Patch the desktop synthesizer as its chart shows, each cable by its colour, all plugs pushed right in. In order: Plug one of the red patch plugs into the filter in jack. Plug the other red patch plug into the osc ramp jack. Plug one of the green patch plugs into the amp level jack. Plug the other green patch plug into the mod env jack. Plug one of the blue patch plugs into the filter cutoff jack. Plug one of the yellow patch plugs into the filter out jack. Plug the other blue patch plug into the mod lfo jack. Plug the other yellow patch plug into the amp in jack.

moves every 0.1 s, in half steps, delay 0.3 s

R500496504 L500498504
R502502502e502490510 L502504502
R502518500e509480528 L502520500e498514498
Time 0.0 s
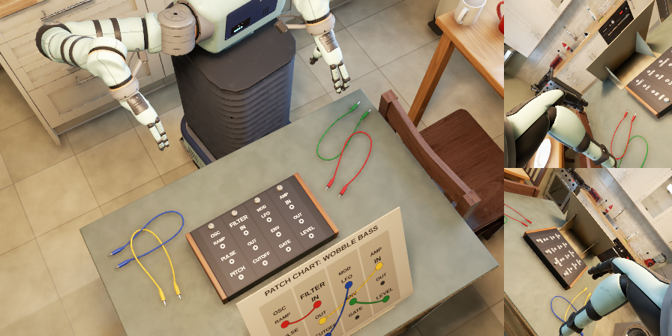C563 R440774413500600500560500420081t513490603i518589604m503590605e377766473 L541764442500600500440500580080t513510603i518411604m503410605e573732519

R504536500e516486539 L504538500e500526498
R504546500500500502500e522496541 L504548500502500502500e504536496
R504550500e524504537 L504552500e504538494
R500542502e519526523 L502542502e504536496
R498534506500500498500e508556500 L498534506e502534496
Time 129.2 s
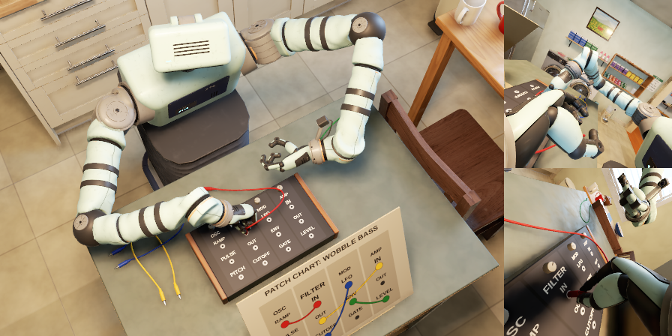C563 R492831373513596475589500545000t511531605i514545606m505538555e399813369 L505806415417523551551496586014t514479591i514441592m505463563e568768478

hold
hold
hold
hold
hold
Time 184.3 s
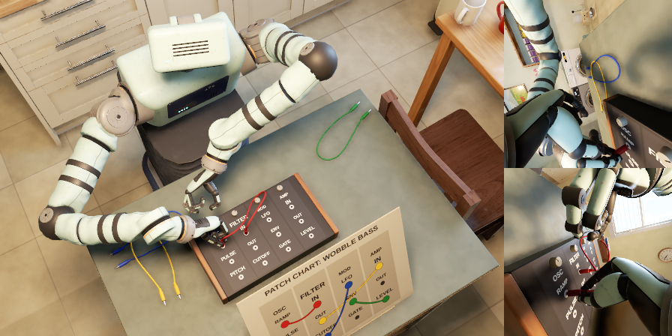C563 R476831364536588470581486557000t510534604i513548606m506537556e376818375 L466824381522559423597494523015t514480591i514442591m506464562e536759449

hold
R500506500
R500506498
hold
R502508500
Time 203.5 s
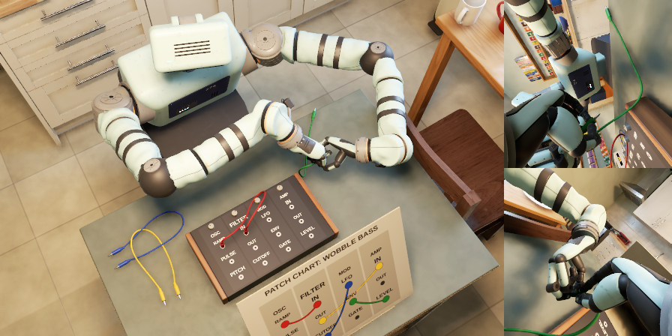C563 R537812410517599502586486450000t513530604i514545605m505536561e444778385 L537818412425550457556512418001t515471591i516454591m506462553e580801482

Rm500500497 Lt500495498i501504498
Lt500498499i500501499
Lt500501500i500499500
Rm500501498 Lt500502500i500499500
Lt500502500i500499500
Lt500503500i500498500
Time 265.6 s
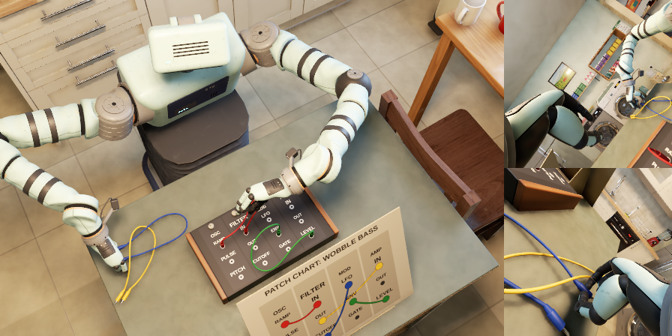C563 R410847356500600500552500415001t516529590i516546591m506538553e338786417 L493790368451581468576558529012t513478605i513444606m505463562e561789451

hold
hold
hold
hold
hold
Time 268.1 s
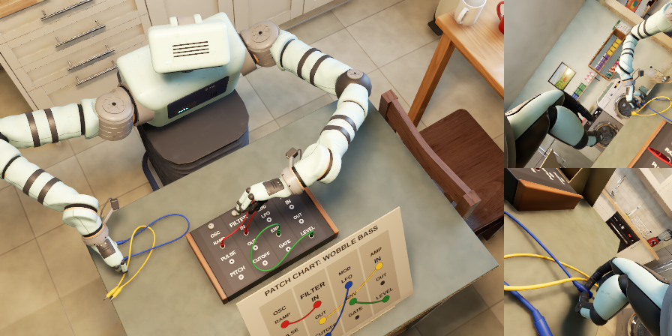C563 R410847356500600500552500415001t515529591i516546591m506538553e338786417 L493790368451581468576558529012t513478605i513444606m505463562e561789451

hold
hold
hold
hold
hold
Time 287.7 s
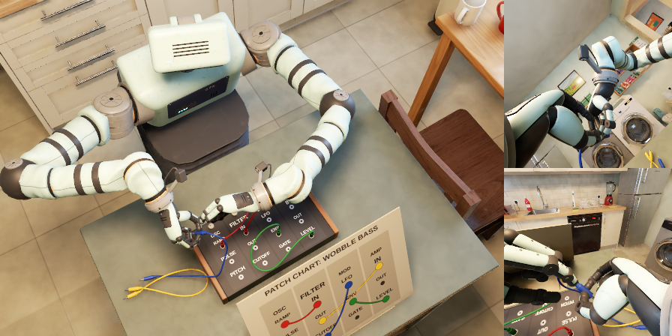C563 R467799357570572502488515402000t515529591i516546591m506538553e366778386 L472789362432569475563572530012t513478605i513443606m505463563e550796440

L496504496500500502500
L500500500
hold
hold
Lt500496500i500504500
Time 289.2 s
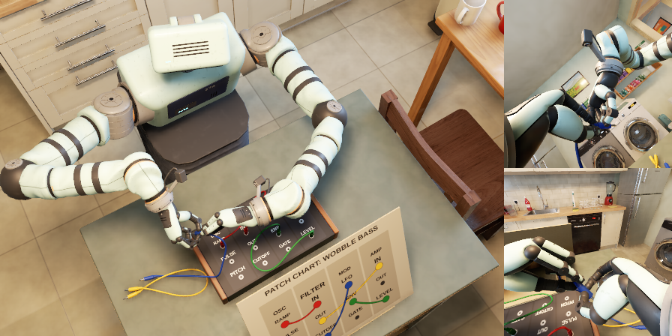C563 R467799357570572502488515402000t515529591i516546591m506538553e366778386 L471793357428565476558575531000t513470605i513453606m505463562e546801436

Lm500500497
hold
hold
Lm500500497
hold
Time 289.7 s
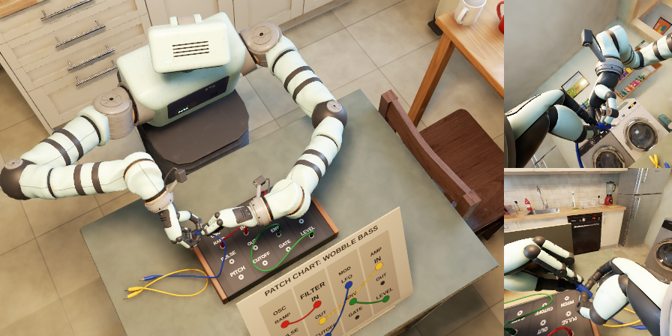C563 R467799357570572502488515402000t515529591i516546591m506538553e366778386 L471793357428565476558575531000t512469605i514455606m505463559e546801436

hold
hold
hold
hold
Rt500503499i500497499
Rt499500500i500499500
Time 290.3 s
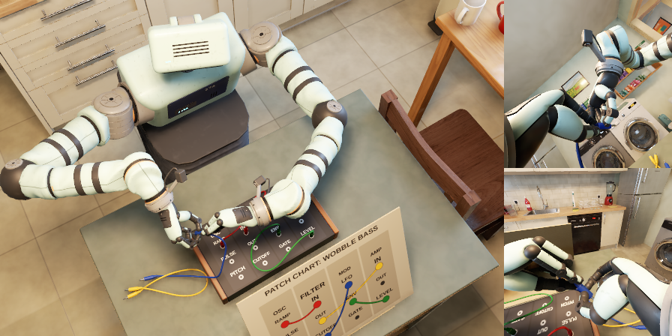C563 R467799357570572502488515402000t515529591i516546591m506538553e366778386 L471793357428565476558575531000t512470605i514455606m505463555e546801436

Rt500499500i500501500
Rt500498500i500502500
Rt501498499i500502499
Rt501497499i500503499
Rt500493500i499510500m500499503
Rt499493501i499510500m500500505
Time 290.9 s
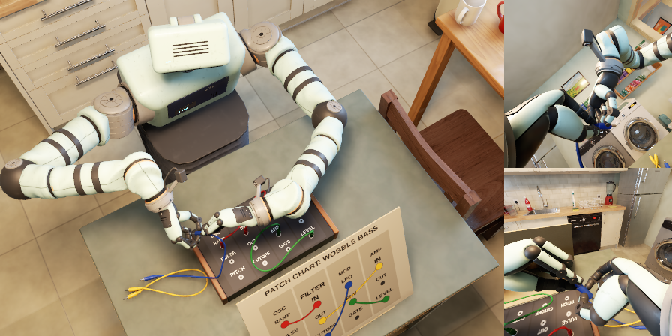C563 R467799357570572502488515402003t515527591i515548592m506538553e366778386 L471793357428565476558575531000t512470605i514455606m505463555e546801436

Rt499496500m500500505
Rm500500505
Rm500499504
Rm500499504
hold
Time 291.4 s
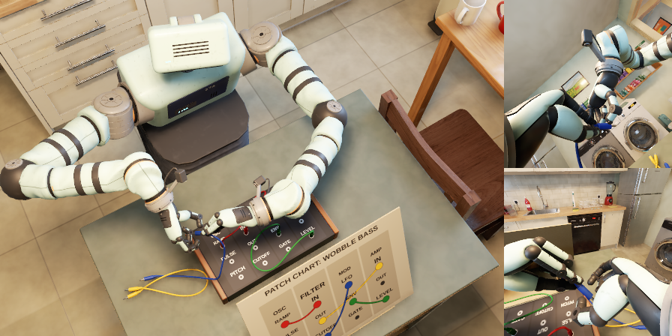C563 R467799357570572502488515402015t515520591i514558591m506537558e366778386 L471793357428565476558575531000t512470605i514456606m505463555e546801436

hold
R496490502
R490484502
R484482501
R482486499498500500500 L502496504
R496512490494502502500 L510496504498498494500
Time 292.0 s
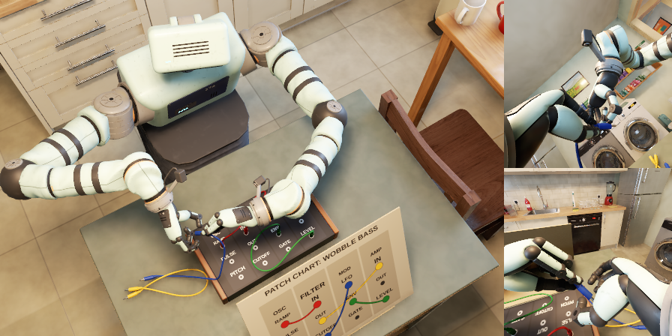C563 R467798357570572502488515402015t514520590i514559591m506536562e366778386 L471793357428565476558575531000t512470605i514456606m505463555e546801436

R515546481488504501500 L520494503497498486500
R529572475484504503500 L534496500495496476500
R535588472484504503500e535524468 L542500498493494468500
R537590470482506503500t499499500 L546500500492494464500
R533586471482506501500 L546504500492494462500
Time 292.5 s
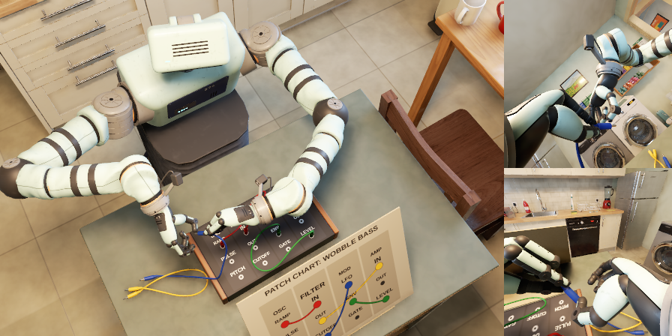C563 R465801354569572498486510401015t514520590i514559591m506536562e365780386 L473793357432568474562573530000t512470605i514456606m505463555e547799437

R527566479486504501500 L544510500494494462500
R519544487490502502500 L544512500494492462500
R508520496 L542514500492492462500
R502504502 L540518500492494462500
L538524502494494462500
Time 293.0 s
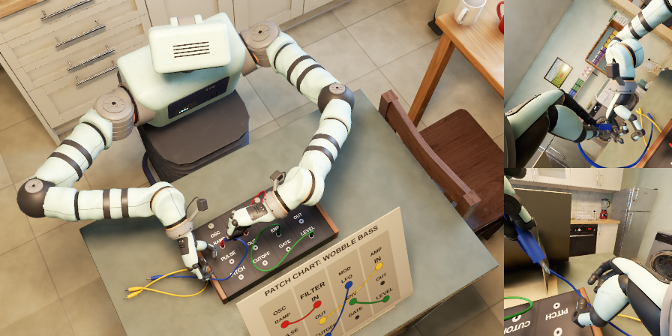C563 R474824345567573484482495402016t514519590i514559591m506536562e375788378 L486796355459585466581551530000t511470605i514456606m505463555e549787441

L536528500494492464500
L532536499494494466500
L528546501493494468500
L518556503495496476500
L510560502497498486500
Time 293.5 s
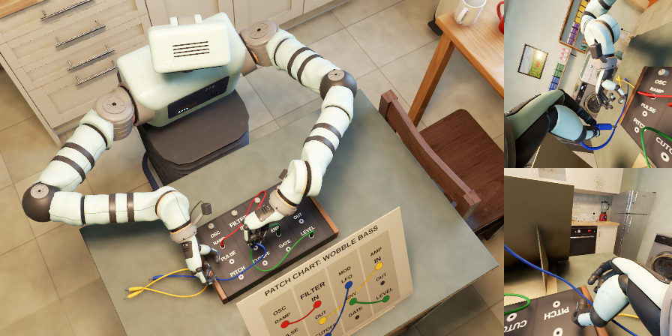C563 R475827344567573483482493402016t514519590i514559591m506536562e376790377 L498803353493590458592522533000t511470605i514456606m505463555e549779444

L504556502
L500546504
L500532504
L500518504
L500508504
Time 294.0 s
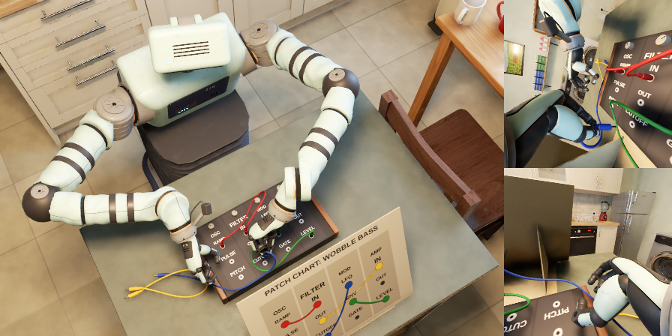C563 R475828344567573483482493402016t514519590i514559591m506536562e376790377 L503818353511588454593506535000t511470605i514456606m505463555e551780445

L500500504
hold
hold
L500500504502500502500
L500502504504500504500
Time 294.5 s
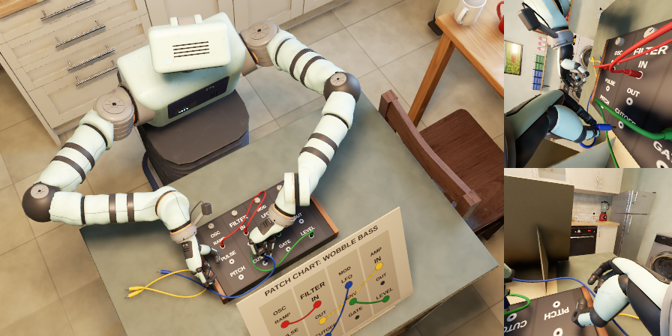C563 R475827344567573483482493402016t514519590i514559591m506536562e376790377 L503824353511588455593506535000t511470605i514456606m505463555e552783445

L500504502504500504500
L498506502502500504500
L498508504
L500506504
L502504504
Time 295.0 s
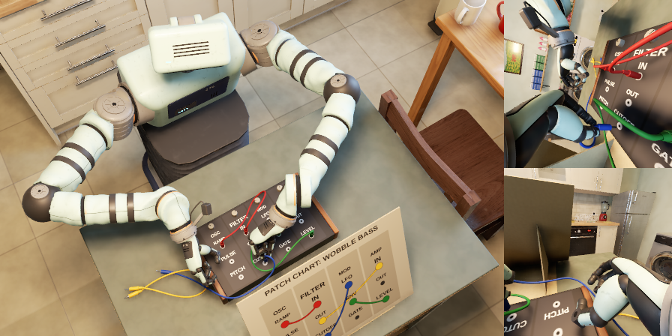C563 R475828344567573483482493402016t514519590i514559591m506536562e376790377 L503825353509590457593508536000t511470605i514456606m505463555e552784444

L502502504
hold
hold
hold
hold
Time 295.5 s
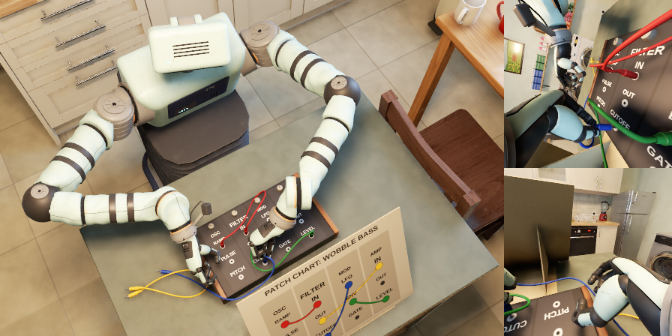C563 R475827344567573483482493402016t514519590i514559591m506536562e376790377 L503827353508590457593509535000t511470605i514456606m505463555e552785444

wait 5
L500500504
L500502504
L500504504
L500506502
L500506502
L502506502502500500500
hold
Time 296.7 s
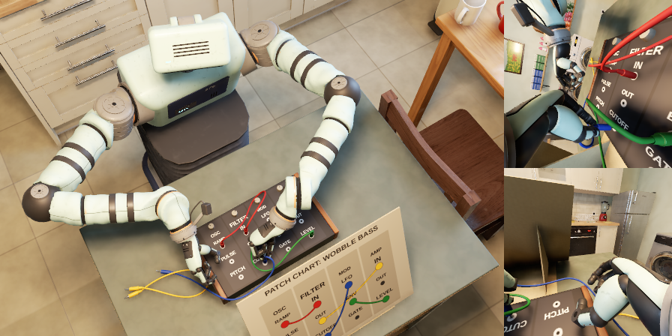C563 R475827344567573483482493402016t514519590i514559591m506536562e376790377 L503828353508590457593509536000t510470605i514456606m505463555e553786444

hold
hold
L500498504m500499499
L502496504t503493498i501504498m500500501
Lt503500499i499495500m500500505
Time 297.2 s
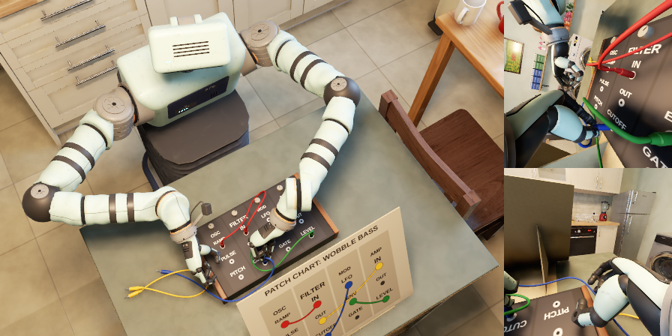C563 R475828344567573483482493402016t514519590i514559591m506536562e376790377 L503829353508590457593508536000t510470605i514456606m505463555e552786444

L502496502t503504500i499489501m500501507
L502496502502500496500t502504499i499489499m500500506
L500496502504500492500t502504499i499490498
L500496502506500490500t500502500i499496498
L500496500506500490500i500498500
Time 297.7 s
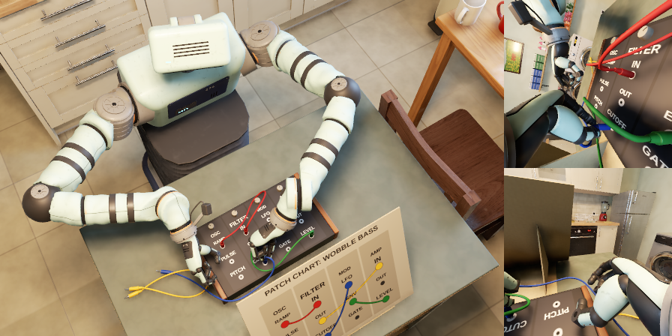C563 R475828344567573483482493402016t514519590i514559591m506536562e376790377 L503829353508590457593508536000t512472605i513454606m505464559e553786444

hold
Li500501500
hold
hold
L500496506t500494500i500505500
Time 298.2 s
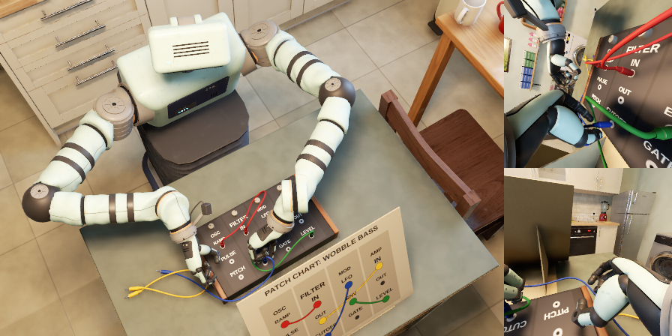C563 R475827344567572483482493402016t514519590i514559591m506536562e376790377 L503829352515591462593500536008t513475605i513446605m505463562e549784442

hold
Lt500494500i501505500
Lt500494500i501505500
Lt500494500i501505500
Lt500498499i500503500
L502498504t501493498i501507498m500500499
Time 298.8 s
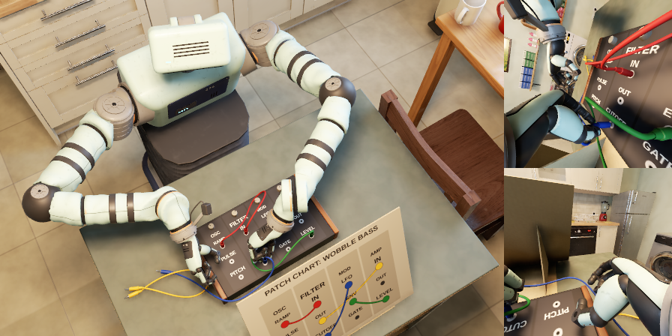C563 R475827344567573483482493402016t514519590i514559591m506536562e376790377 L503829353515591462593500536000t513470605i513451605m505463562e549783442

Lt501489497i501510497m500500497
hold
Lt501490497m500500497
Lt501490497m500500497
Li502510497
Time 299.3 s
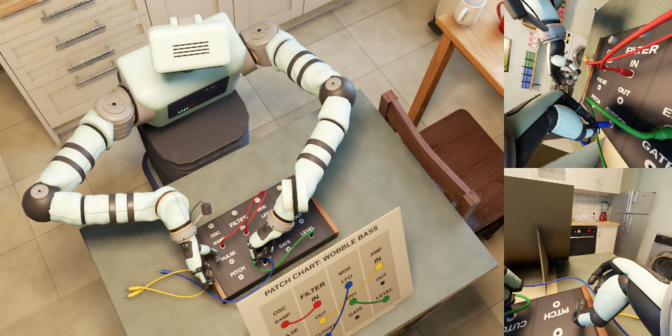C563 R475827344567573483482493402016t514519590i514559591m506536562e376790377 L504829353515591462593500536000t512467605i513453606m505463561e549784442

hold
Lm500500497
L500500502
L500504502
L502508502
L502510502
L502512502
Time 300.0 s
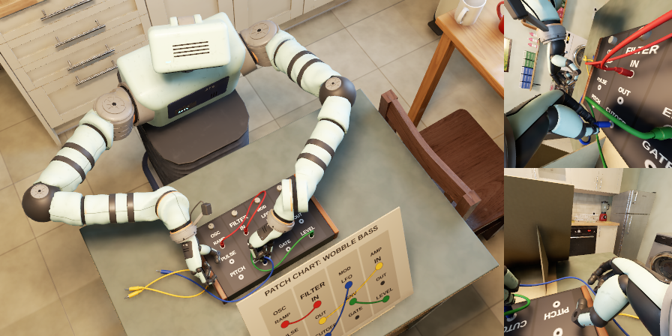C563 R475827344567573483482493402016t514519590i514559591m506536562e376790377 L503829353515591462593500536000t512467605i514452606m505463555e549784442

L502514502
L502514502
L502514502
L502516502
hold
